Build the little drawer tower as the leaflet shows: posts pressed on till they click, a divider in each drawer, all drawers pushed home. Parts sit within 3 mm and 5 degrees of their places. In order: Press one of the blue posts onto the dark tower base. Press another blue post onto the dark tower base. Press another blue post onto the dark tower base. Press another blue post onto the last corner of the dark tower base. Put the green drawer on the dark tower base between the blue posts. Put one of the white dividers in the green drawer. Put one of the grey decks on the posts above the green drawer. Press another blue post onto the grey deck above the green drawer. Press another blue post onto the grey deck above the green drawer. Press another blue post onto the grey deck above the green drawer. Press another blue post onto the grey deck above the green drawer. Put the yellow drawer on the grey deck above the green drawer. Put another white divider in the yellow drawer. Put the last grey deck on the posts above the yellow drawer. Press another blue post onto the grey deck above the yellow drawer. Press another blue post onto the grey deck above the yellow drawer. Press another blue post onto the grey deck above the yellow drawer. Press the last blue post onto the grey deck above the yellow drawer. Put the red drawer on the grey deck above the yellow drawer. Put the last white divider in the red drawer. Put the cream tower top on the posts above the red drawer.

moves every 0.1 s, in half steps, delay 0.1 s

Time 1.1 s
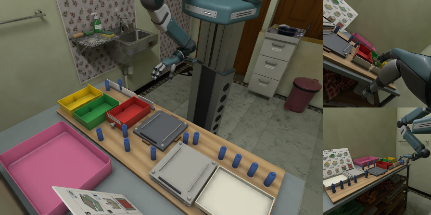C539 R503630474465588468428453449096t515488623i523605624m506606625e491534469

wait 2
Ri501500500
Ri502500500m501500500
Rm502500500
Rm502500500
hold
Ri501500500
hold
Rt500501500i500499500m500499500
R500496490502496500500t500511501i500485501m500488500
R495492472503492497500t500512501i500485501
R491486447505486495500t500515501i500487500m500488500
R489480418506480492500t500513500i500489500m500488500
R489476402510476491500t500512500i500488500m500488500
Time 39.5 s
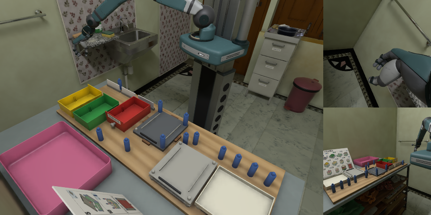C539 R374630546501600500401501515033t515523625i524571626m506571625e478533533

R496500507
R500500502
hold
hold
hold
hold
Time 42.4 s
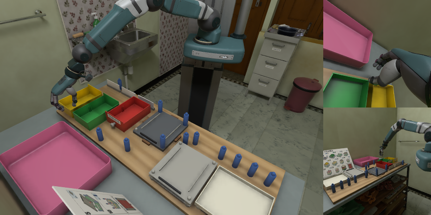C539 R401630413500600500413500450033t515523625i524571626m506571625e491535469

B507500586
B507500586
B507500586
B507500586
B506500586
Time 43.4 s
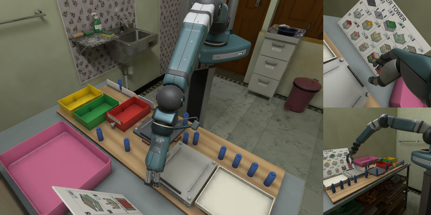C539 R506630328500600500463500407033t515523625i524571626m506571625e539535430

B506500572
B506500569
B505500566
B505500561
B504500556
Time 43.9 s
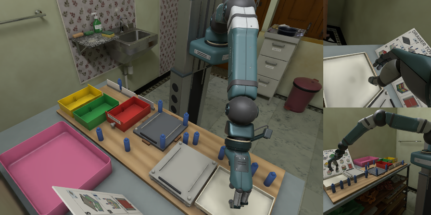C539 R554630317500600500486500401033t515523625i524571626m506571625e565535423

R498500500 B504500551
B504500546
B504500541
B503500536
B502500530
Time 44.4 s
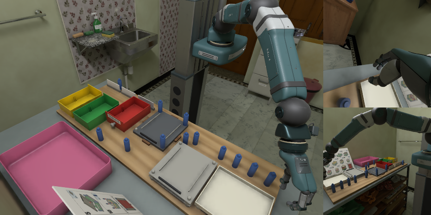C539 R595630317500600500506500400033t515523625i524571626m506571625e583535423

B502500524
R498500500 B502500518
B501500513
R498500499 B501500507
B499500502
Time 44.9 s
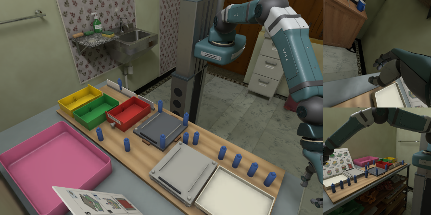C539 R610630319500600500514500401033t515523625i524571626m506571625e591535424

B492500500
B482500499
B473500498
B464500497
B456500497
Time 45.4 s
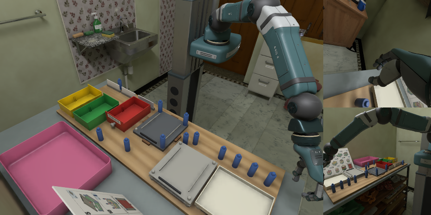C539 R604630325500600500515500401033t515523625i524571626m506571625e587535428

B449500497
B443500498
B438500499
B435501499
B433501499
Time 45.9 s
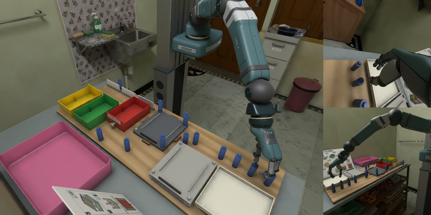C539 R579630342500600500514500401033t515523625i524571626m506571625e563535445

B431500501
B432500502
B434500500
B438500500
B442500501
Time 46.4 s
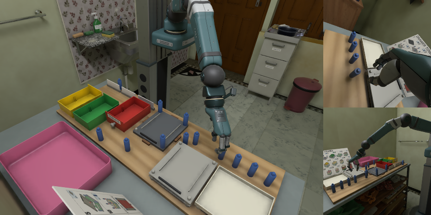C539 R549630364500600500514500401033t515523625i524571626m506571625e533535467

B448500500
R502500500 B456500500
B464500500
B472500500
B481500500
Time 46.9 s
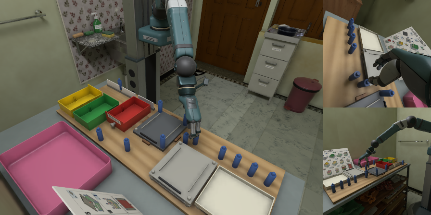C539 R531630378500600500514500401033t515523625i524571626m506571625e512535483

B491500500
hold
hold
hold
hold
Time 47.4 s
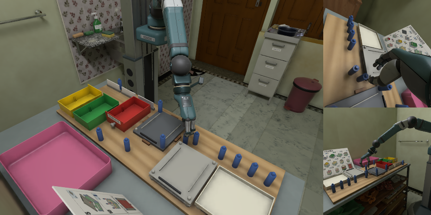C539 R526630381500600500514500401033t515523625i524571626m506571625e508535486

hold
hold
R493502504500502500500
R483502508
R480502509500502500500
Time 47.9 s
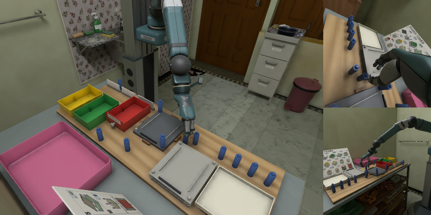C539 R526630382500600500513500401033t515523625i524571626m506571625e508535486

R481502507500502500500
R488502503500502500500
R496500501
hold
hold
R498500500
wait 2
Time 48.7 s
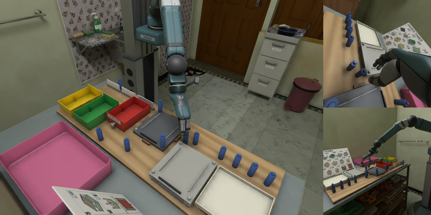C539 R522630383500600500512500401033t515523625i524571626m506571625e506533486

hold
R511510502
R519520504500498500500
R526532504500496500500
R527536502500496500500t500502500i500499500
R519536502t501509498i499496499m500497499
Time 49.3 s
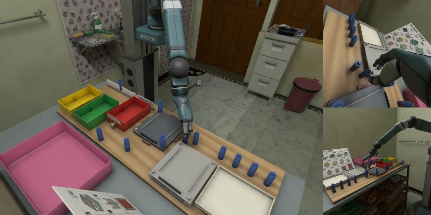C539 R526635383500600500514500401033t515523625i524571626m506571625e508535486

R509530502t500503500i500497500m500497500
R502518501t501509498i499495499m500496499
Rt500498500i500501500m500501500
R500500500t500497500i500501500m500500501
Rt500500501i500497501m500497501
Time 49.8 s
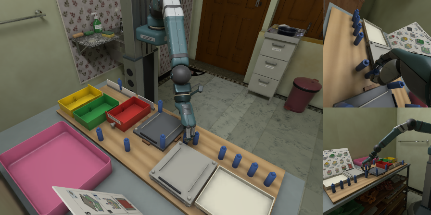C539 R528641384500600500515500401021t516530623i523566625m506568624e509540484

Rt500502501i500496500
Ri500495500m500494500
Rt500504500i500494500m500494500
Rt500504500m500494500
Rt499500500i500495500m500500499
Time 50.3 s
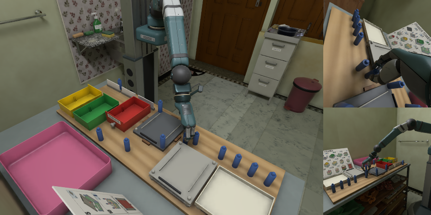C539 R528641384500600500515500401018t516530625i524562625m506563626e509540484

Rt500501500i500499500m500498499
Rt501514496i499494498m500493497
Rt503525491i498490496m499487495
Ri498490496
Ri498489496m499488495
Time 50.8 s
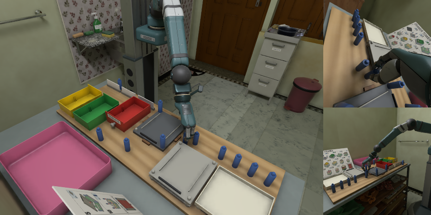C539 R528641384500600500515500401013t516531624i524559625m506561625e509540484

Rt502522492
hold
hold
R498482500
R496464501
R485452506500502500500
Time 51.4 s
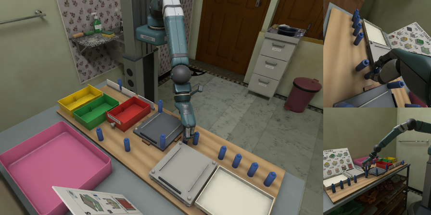C539 R528641384500600500515500401013t516532624i524559625m506561625e509539485

R469452509500504500500
R450464514500508500500
R434482518500510500500
R417494524500512500500
R404498527502514501500
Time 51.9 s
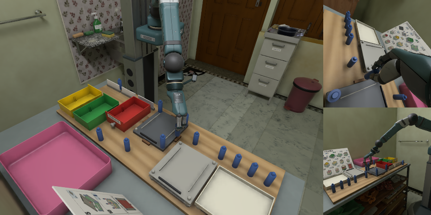C539 R518630386500600499509499400013t516532624i524559625m506561625e504528488

R398498529502516500500
R398498529500516500500t502525490i498487495m500486494
R397498527500516500500
R400498528500516502500
R415500522500514500500
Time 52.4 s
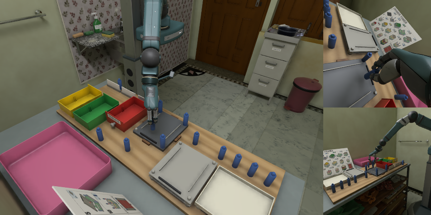C539 R491629394500600500494500400012t516532624i524558625m506561626e493521492

R434504518502510500500
R459512510500506502500t502526489m499485493
R477520506
R488516503500502500500
Rt502526490i497487495
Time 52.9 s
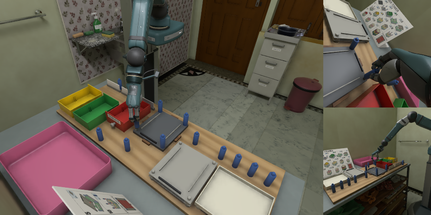C539 R476632398500600500486500401012t516532624i525558625m507561626e486521493

hold
Rt502527489i497486494
hold
hold
R500504502t503528489m498484493
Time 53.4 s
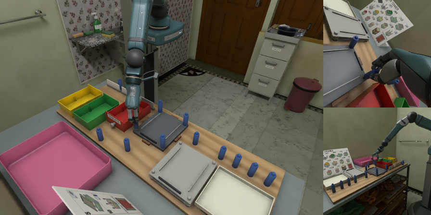C539 R476632398500600500486500401012t516532624i525558625m507561626e486521492

R501510504
R500516502
R502520500
R502520501
R501518504
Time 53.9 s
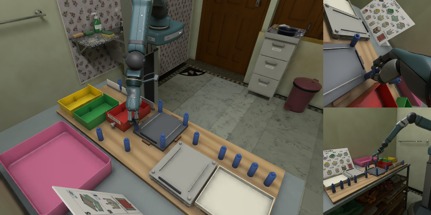C539 R476636398500600500486500401011t516533624i525557625m505561626e486523491

R501518504
R501522504t503530487i496486494m500482491
hold
hold
R499518502i496487495m501484493
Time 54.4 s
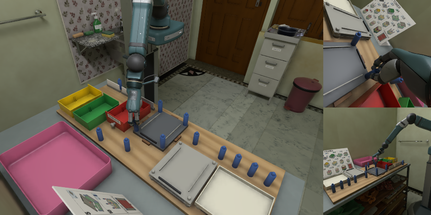C539 R476637399500600499486499401010t516533624i525556624m504561625e486524491

hold
Rt502523491i497490496m501488495
R499510502t501508498i500496499m500495499
R499502502t500499500i501501500m499501500
R499500502t500497500i501503500m499502500
R499498502502500500500t500495499i500505499m499504499
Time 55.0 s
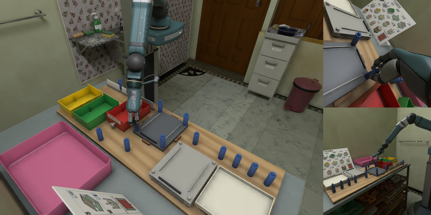C539 R476637399500600499486499401013t516532624i525558625m504562626e486524491

R498484500t500491500i501511500m501509499
R500466500t499500500i499505500m502502499
R501456504503496503500t500503501i499501501m502497501
R498456507504490507500i498496500m501494500
R494470510507484511500i499497500m501496500
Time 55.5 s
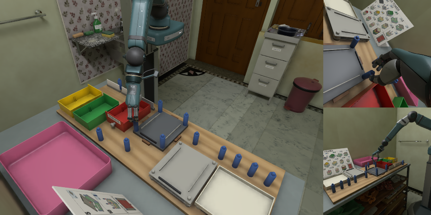C539 R476630400498600501488501401021t515529624i525565625m506566626e486520493

R491486513508478515500t500501500
R487494515510474518500
R488498517512472518500
R488498517510472518500
R486498520510472518500
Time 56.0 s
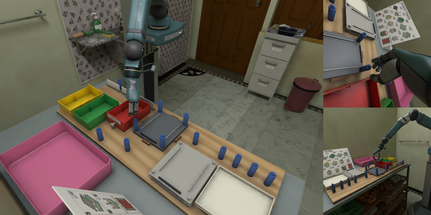C539 R472627404482598508510509401017t515530624i524563625m506563625e486516495

R486500520512470518500
R488500519512470518500
R488502519512470516500
R486502520512470516500
R484502520512470516500
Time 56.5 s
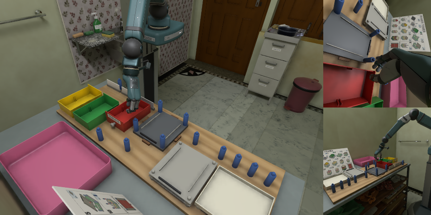C539 R468627409464593510535523409017t516530624i524563625m506563625e485515497

R484502520510470514500
R487502522512470514500
R487502522512468514500
R485504522512468514500
R485504522511468512500
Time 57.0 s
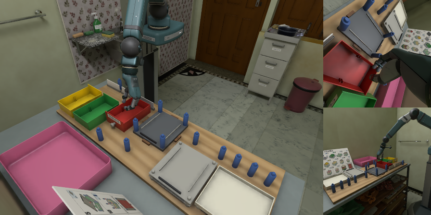C539 R464627414450587507553536424017t516530624i524563625m506563625e484514498

R484502520511468512500
R484502520511468512500
R485502522511468512500
R485502522511468510500
R483502523511468510500
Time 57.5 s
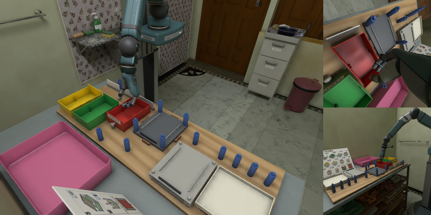C539 R459628420439579497570551450017t516530624i524563625m506563625e483513499

R485502522511468510500
R485502524512468507500
R483502525512468507500
R481502523510466508500
R481502523510466508500
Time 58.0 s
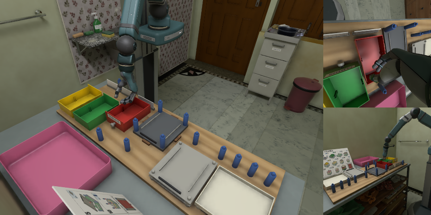C539 R455628426435575485576561479017t516530624i524563625m506563625e482511500

R483502525512466505500
R481502525512466505500
R481502523512466505500
R481502523511468504500
R481500525511468504500
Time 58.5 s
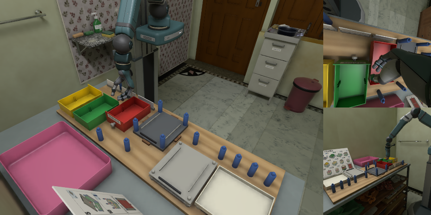C539 R451628431438573473575566507017t516530624i524563625m506563625e480510502

R479500526511466504500
R479500524511466502500
R479502524511466502500
R479502524510466500500
R479500526510466500500
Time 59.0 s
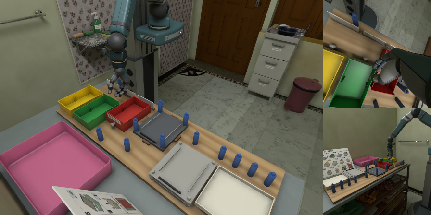C539 R445629438448576460565565540017t516530624i524563625m506563625e476508504

R479500526508466500500
R479502524508468498500
R484502518508474498500
R489500513506482499500
hold
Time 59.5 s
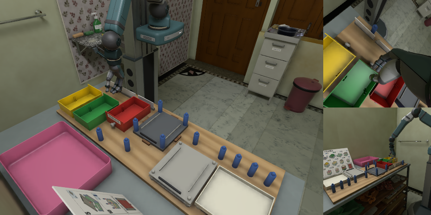C539 R441629444462580453551561561017t516530624i524563625m506563625e473508506

R499500502500498500500
hold
hold
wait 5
R500512500
R500524500
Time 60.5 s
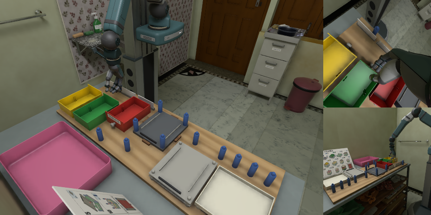C539 R440629444463580453549560563017t516530624i524563625m506563625e472507506

R500536500
R500542500
R500540500
R500528500
R500514500
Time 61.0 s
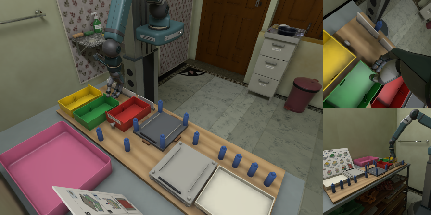C539 R440639444463580453549560563017t516530624i524563625m506563625e471513502

hold
hold
Rt500505500i500496500m500495500
hold
Rt500505500i500496500m500495500
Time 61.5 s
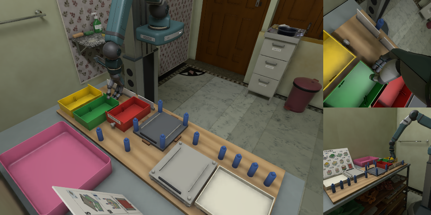C539 R440640444463580453549560563016t516531625i524562625m506562625e470514502

Rt500505500i500496500m500495500
Rt499505500i500496500m500495500
Rt499500500i500496500m500499500
R500502500i500496500m500500499
R498502500t500500499i500495500
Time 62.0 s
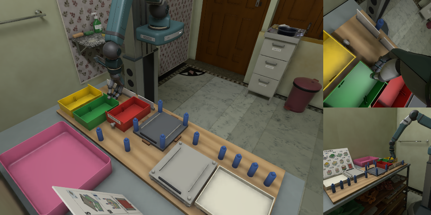C539 R440640444463580453549560563006t515535625i524556625m506557626e470514502

Rt500508498i500500499m500497499
Rt501513497i499499499m500495499
hold
Rt501511497i499498499
hold
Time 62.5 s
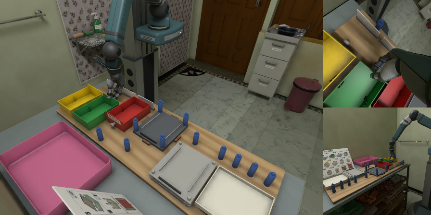C539 R440640444463580453549560563004t515536625i524555625m507556626e470514502

Rm499495498
hold
R500498500
R500484500
R500462500
R500432500
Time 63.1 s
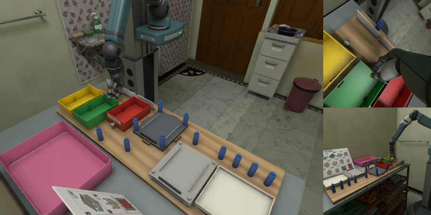C539 R440639444463580453549560563004t515536625i523555625m506556626e471513502

R502412500
R510420498
R518440496
R535464494
R555482489t500509497m500494497
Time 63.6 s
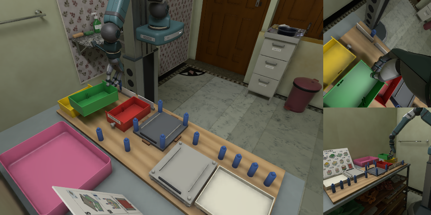C539 R442620444463580453550560563004t516537625i523555625m506556626e475503510

R575492486
R588494483498498500500
R594494482
R595494483
R595494483498498500500
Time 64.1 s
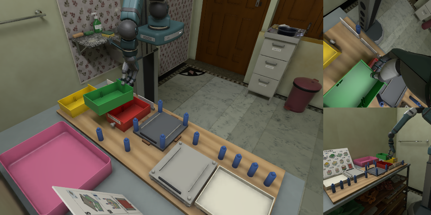C539 R463617440463580452549561563003t516537625i523555625m506556625e485500510

R594494482
R596494481
R598496481498500500500
R597496483
R597496483498498499500
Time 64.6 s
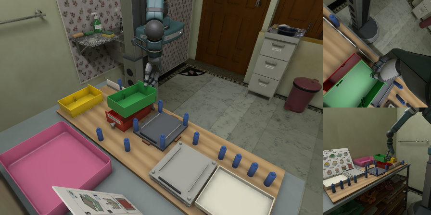C539 R486616436463579451549561563003t516537625i523555625m507556625e497500509

R596498481
R594500482498500499500t499508497
R587500483498502499500
R575500486
R551504490
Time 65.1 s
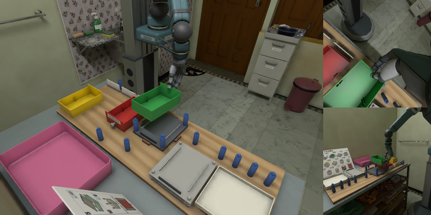C539 R515615430464579450549562561003t515537625i523555625m506555625e509504506

R526510496
hold
R502502500
hold
hold
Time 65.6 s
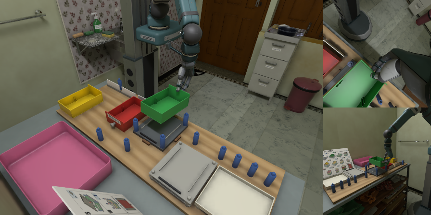C539 R522617429464579450549562561003t515537624i523555625m506555625e512506505

hold
hold
hold
R498498500498502500500
R496498501
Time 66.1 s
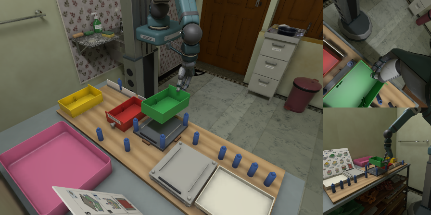C539 R522617429464579450549562561003t515537624i523555625m506555625e512506505

hold
hold
hold
R502504500502496501500
R502512500505492503500
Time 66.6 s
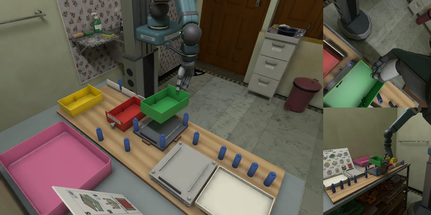C539 R522617429463578450550562560003t515537624i523555625m506555625e512506505

R501524498504492501500
R501536498502494501500
R500550500
R502558501
R502550501
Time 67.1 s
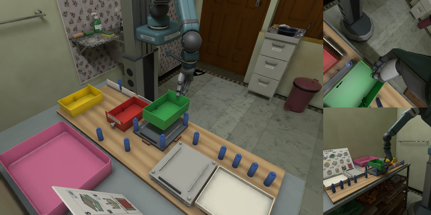C539 R522625429465580451546560565003t515537624i523555625m506555625e513511501

R500534500
R500514500
R500504500
hold
hold
